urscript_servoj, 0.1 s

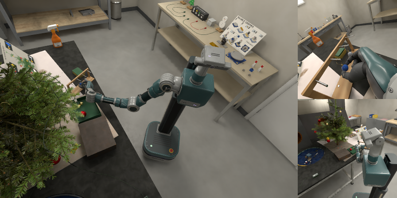R joints 7 32 80 67 -65 -67 144, 3 -834 54, -20 -87 -44, -97 22 1, 10, tips 15 29 125, 15 65 126, 7 43 74, -10 41 66, -21 39 60. Torso joints 679. Base. Camera 806 -261 1137, -61 0 -80, -19 97 15
servoj([0.1261, 0.5528, 1.3953, 1.1629, -1.1388, -1.1666, 2.5078])
rq_move(228)
set_thumb([0.015, 0.029, 0.125])
set_index([0.015, 0.065, 0.126])
set_middle([0.007, 0.043, 0.074])
set_ring([-0.010, 0.041, 0.066])
set_little([-0.021, 0.039, 0.060])
set_torso([0.679])
set_base([0.000, 0.000, 0.0000])

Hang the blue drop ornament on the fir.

rq_move(255)
set_thumb([0.015, 0.034, 0.123])
set_index([0.016, 0.059, 0.124])
set_middle([0.007, 0.043, 0.073])
set_ring([-0.010, 0.041, 0.065])
set_little([-0.021, 0.039, 0.059])
